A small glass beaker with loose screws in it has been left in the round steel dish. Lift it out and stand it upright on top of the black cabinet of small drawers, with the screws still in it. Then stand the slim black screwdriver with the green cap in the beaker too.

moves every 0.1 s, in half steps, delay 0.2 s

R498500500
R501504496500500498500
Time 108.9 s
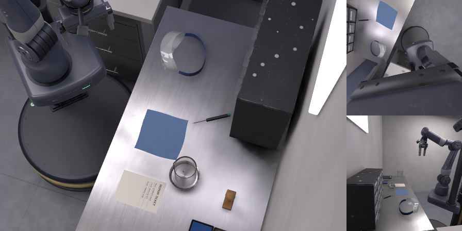C566 R435787433500600501411500455110e368757474

R507512491497500496500
R514526482495498495500
R523540473495496491500
R533556461492494487500
R542570452488492484500
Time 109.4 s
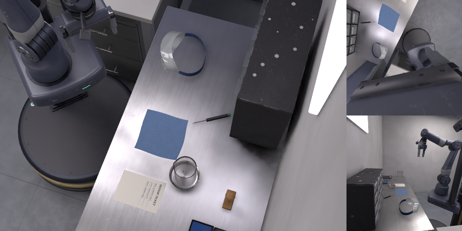C566 R438792430504600498412503453110e368757475

R547578445483492482500
R549582443483492480500
R551582443481490480500
R551582443481490480500
R549580443481490482500
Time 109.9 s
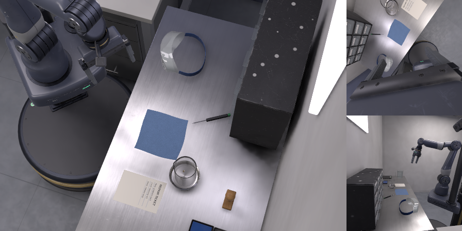C566 R451813416521597486416510446110e371757473

R549580443479490483500
R551580443479490483500
R549578445480490485500
R547578445478490485500
R549580445478490485500
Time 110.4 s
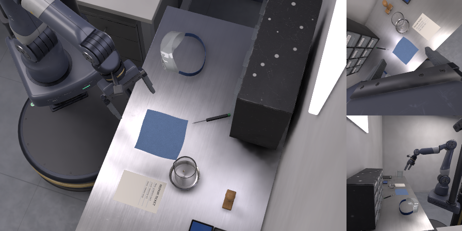C566 R465835400537589472423511437110e380756466

R551578445478490485500
R553580442476490485500
R551578445476490485500
R551574447476490487500
R546564451478492489500
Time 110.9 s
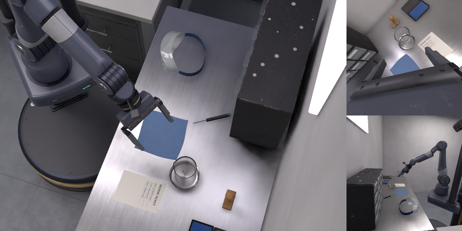C566 R479857385551576458431507428110e398760452

R539554458483494490500
R528538470485494494500
R518522481491496495500
R509510491496498497500
hold
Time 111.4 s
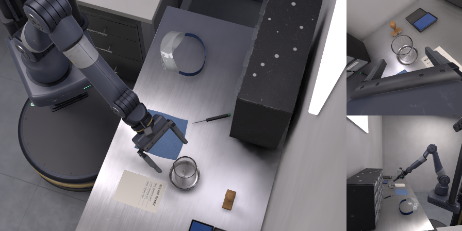C566 R488870375558565451435500424110e412768440

hold
hold
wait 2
R496498501
hold
hold
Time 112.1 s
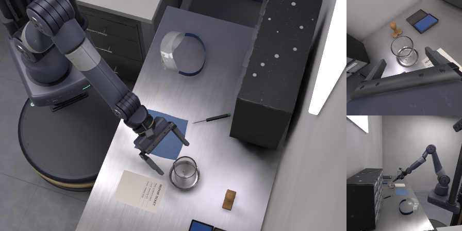C566 R489871375559564451436500423110e413769439

hold
R504504497
R509510493
R520522483
R529530476
R535536473
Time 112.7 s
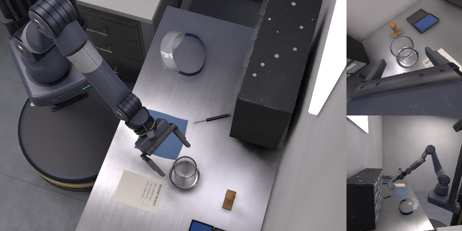C566 R491873373559564451436500423110e415771437

R535534473500500500488
R529530476
R520522481500500498471
R511514488
R505506495
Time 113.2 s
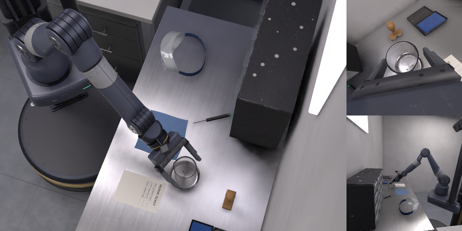C566 R500882366559564451436500423090e424780430

R502500498
hold
hold
R496498501500500500460
R496498503500500500460
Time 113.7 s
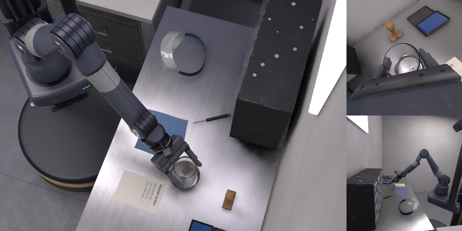C566 R501883365559564451436500423079e425781429

R498498502500500500460
R498498500500500500490
R498498500500500500490
R498498500500500500490
hold
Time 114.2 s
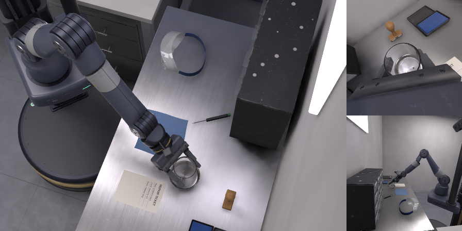C566 R501883365559564451436500423069e425781429

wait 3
R496492501
R496484501
R498472500
R498460500
R498442502
R499428504
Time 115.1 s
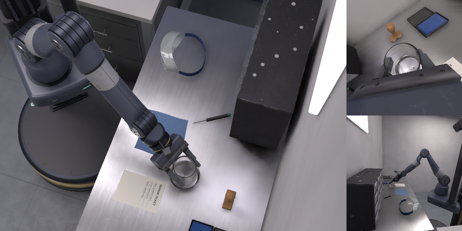C566 R501879365559564451436500423069e423778431

R503420508500498500500
R508416513500496500500
R511412521500494500500
R516406526500494500500
R521404534500494500500
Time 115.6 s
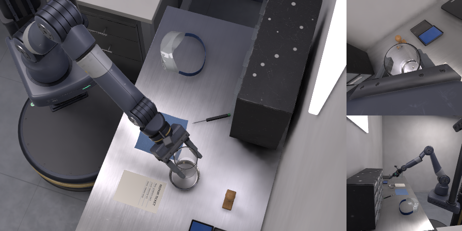C566 R502860367559565452437500422069e414770439

R525406539500492500500
R528408543500490498500
R532408544500490498500
R535408548500490500500
R539410551500488500500
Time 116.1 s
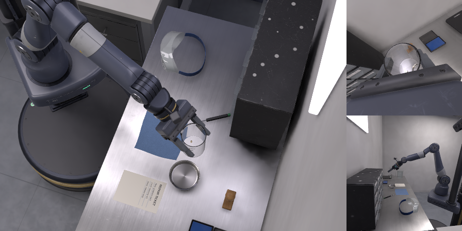C566 R509834377563564457443500418069e408764448

R543414553500488500500
R547420552500488500500
R552432554500486498500
R560442556500486498500
R569452559500486500500
